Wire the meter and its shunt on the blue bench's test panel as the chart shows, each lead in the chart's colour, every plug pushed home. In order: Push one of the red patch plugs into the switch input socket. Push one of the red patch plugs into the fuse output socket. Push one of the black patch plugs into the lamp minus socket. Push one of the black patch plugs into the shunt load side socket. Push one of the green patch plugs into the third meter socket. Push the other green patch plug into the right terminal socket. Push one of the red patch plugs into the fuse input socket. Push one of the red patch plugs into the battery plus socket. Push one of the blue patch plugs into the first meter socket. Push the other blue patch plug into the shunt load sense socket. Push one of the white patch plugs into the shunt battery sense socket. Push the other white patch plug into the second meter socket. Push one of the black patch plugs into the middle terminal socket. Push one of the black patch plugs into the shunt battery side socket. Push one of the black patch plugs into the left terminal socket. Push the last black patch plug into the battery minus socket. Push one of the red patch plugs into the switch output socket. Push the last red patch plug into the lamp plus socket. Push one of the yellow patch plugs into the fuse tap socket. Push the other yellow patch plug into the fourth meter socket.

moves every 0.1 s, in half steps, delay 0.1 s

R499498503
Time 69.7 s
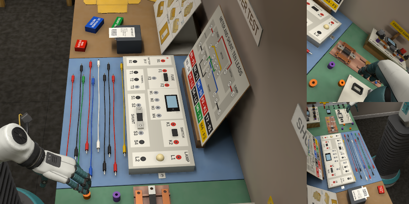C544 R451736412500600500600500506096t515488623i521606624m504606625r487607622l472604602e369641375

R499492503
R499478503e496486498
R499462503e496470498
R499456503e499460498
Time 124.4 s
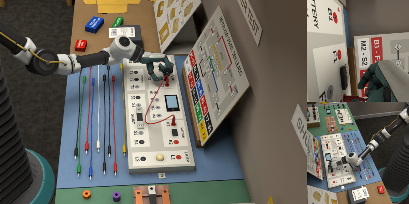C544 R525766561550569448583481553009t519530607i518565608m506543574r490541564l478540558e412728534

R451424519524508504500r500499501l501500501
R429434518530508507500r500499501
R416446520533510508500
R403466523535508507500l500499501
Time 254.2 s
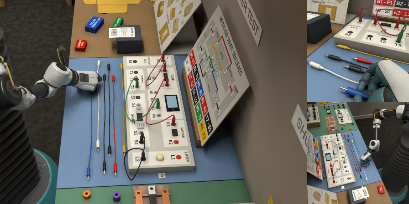C544 R448781568496584555599497511000t518537605i519558607m506544564r490541557l478541552e397710472

R499472506r500501499
R499482506r500501500
Rt501504499i501496499
hold
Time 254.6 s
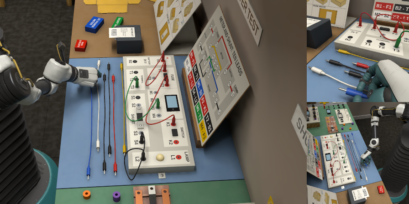C544 R448777568496583555599497511000t517536606i518558607m506544563r490542556l478542551e405702471

hold
hold
R510488505494502494500t501506497i501494497m500500501l500500501
R523476507487504487500t500508496i501492496
R535462507478508480500i501492495m500501500
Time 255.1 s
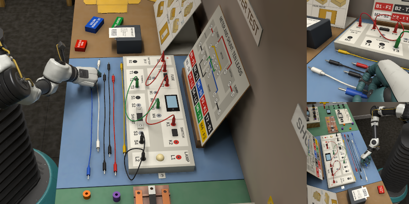C544 R448776568497584554599496511000t518536606i519558608m506544563r490542557l478542551e406702471

R542452507472510477500r499501499l500500499
R544446506466510476500t501510495i502491495
R543444504465510477500t501511494i502490494m500500499
R543442501465512477500t502513493i503488493
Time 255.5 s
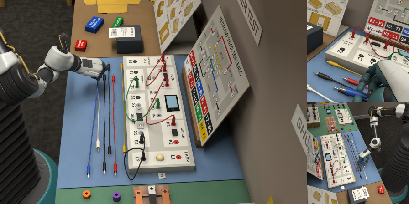C544 R457768568512591539598484507000t517536606i518558608m506545563r490543556l478542551e411701474

R549438500465512477500t502515491i503486491
R554438497464512480500t502517490i501485490
R564440493462510484500t504519488i498484489
R575448491461508487500
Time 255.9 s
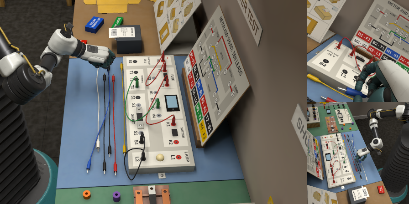C544 R467757566528595515596471505000t516537606i520557608m506545563r489543556l478542551e415705480

R586456487459506490500t504518489
R597466477458504493500
R604474471457500496500
R607486464460494499500
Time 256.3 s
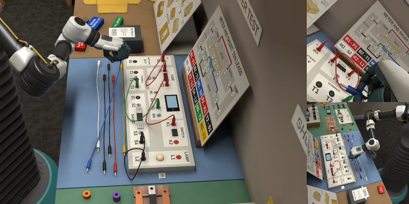C544 R484748562534593488594467510000t518537606i518557608m506545563r489543556l478542551e425703487

R607494459463490504500
R600508457466484507500
R587524455469480510500
R569544455471474514500
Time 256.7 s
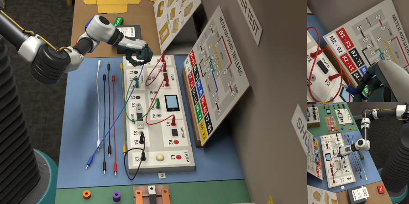C544 R505747553534588466593473523000t518537606i518557608m506545563r489543556l478542551e433694491

R552554458476472515500
R536558463481470514500
R526554470485474514500
R515542479490480511500
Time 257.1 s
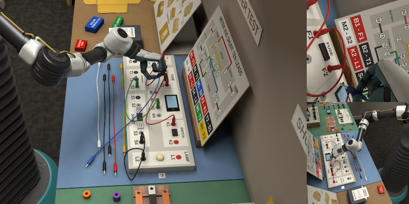C544 R517757544532584457589488543000t518537606i518557608m506545563r489543556l478542551e431699492

R509530485494486506500
R504524491t502516490i504484490
R501524494t501512493i502488493r500500499
R502520496500498500500t501508496i502492496m500500499
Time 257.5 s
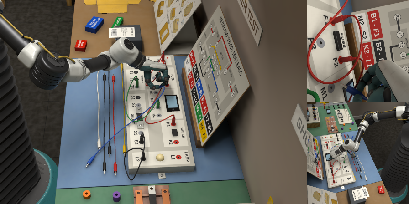C544 R520765541532584456585495553000t518537606i518557608m506545563r489543556l478542551e429703493

R503516493
R502506496
Ri501491495m500500501
hold
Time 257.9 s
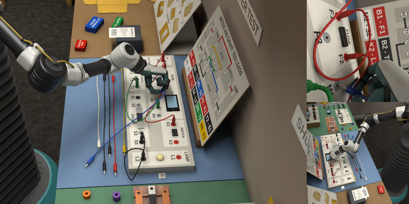C544 R521769539532584456584496554000t518537606i519557608m506545562r490543555l478542551e427707494

hold
hold
hold
R496496498
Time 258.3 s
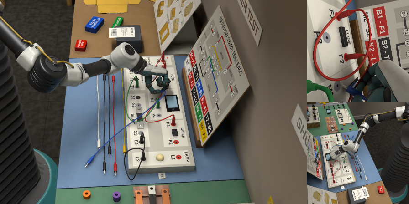C544 R521769540532584456584495554000t518537606i518557608m506545563r490543555l478542551e427707495

hold
hold
hold
hold
